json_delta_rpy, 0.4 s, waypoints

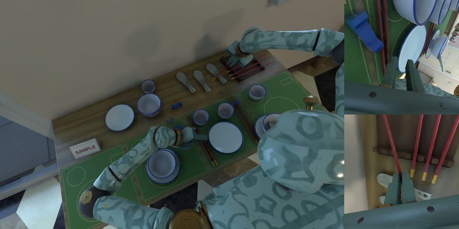R 693 -251 78, 35 5 -94, -87 -35 -34, 5. L 409 54 49, -20 -78 -59, -15 -57 81, 17. Base. Camera 212 209 784, 44 -10 -89, -40 -91 -9

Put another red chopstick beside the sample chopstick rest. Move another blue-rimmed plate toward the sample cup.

{"right": {"position": {"x": -91.7, "y": 129.1, "z": 22.6}, "rotation": {"roll": -4.5, "pitch": 6.2, "yaw": 23.5}, "grip": 0.00}, "left": {"position": {"x": 71.3, "y": 66.7, "z": 35.2}, "rotation": {"roll": 10.7, "pitch": -0.6, "yaw": 8.5}}, "base": {"forward": 0.0, "left": 0.1, "turn_left": 0.0}}
